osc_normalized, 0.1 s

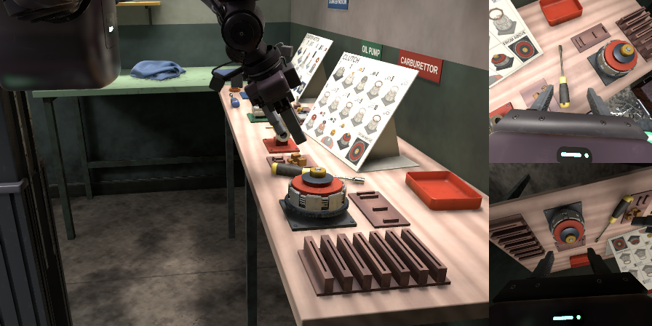R 477 -145 158, 47 10 -88, 8 99 15, 66. L 507 61 104, 44 -31 -84, -58 -81 0, 66. Base. Camera 284 -906 388, 12 93 -36, 99 -13 -1

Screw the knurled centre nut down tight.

done
